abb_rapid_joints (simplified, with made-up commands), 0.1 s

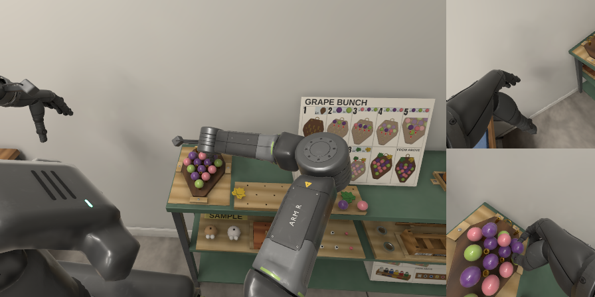R joints 113 27 -116 97 60 -57 82, 589 -85 76, 10 1 -99, 99 5 10, 12, tips 16 29 124, 16 67 125, 6 44 66, -10 42 58, -22 41 53. L joints -10 122 37 106 104 -66 36, 464 332 291, 0 0 -100, -100 0 0, 96, tips 15 12 123, 21 -106 124, 4 -106 125, -13 -107 122, -28 -104 102. Torso joints 239. Base. Camera -26 -205 714, 71 10 -70, 11 -99 -2
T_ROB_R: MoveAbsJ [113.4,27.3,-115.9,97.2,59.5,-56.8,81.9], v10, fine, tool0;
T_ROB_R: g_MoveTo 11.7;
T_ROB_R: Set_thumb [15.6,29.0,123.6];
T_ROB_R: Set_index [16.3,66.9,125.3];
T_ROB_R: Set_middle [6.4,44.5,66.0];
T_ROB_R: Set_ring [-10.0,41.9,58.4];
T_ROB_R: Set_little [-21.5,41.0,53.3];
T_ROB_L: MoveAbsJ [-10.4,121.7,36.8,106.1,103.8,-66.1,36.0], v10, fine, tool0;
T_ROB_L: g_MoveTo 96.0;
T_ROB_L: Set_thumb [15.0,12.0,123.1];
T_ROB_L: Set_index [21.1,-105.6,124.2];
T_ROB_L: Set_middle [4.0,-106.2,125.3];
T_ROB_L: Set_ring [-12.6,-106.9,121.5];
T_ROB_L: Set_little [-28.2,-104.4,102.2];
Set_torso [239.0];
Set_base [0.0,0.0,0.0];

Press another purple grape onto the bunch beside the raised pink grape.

T_ROB_R: MoveAbsJ [112.2,27.1,-116.3,97.0,58.7,-56.5,82.3], v100, fine, tool0;
T_ROB_R: g_MoveTo 0.0;
T_ROB_R: Set_thumb [20.7,67.5,105.1];
T_ROB_R: Set_index [22.6,27.8,105.3];
T_ROB_R: Set_middle [6.4,44.5,63.0];
T_ROB_R: Set_ring [-10.1,42.7,57.1];
T_ROB_R: Set_little [-21.5,42.0,51.3];
T_ROB_L: MoveAbsJ [-10.5,121.9,36.8,105.9,103.9,-66.1,35.9], v20, fine, tool0;
Set_base [0.1,0.1,0.0];
